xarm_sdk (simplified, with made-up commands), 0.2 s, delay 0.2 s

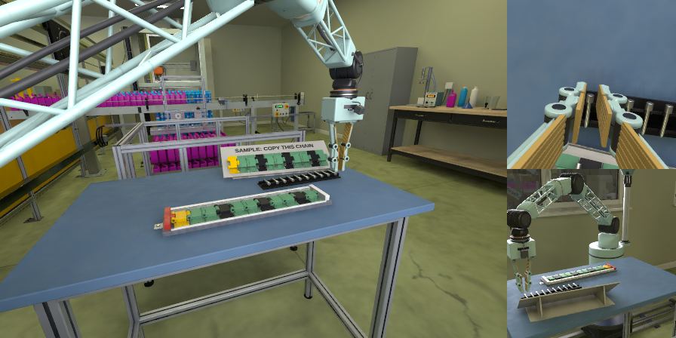R 558 -857 59, -1 1 -100, -1 100 1, 16. Camera -152 -304 324, 91 -29 -31, -31 -95 -3
arm.set_servo_cartesian([558.3, -857.5, 58.8, 179.7, -0.4, -179.4])
arm.set_gripper_position(79)

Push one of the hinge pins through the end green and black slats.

arm.set_servo_cartesian([558.3, -858.7, 47.7, 180.1, -0.2, -179.5])
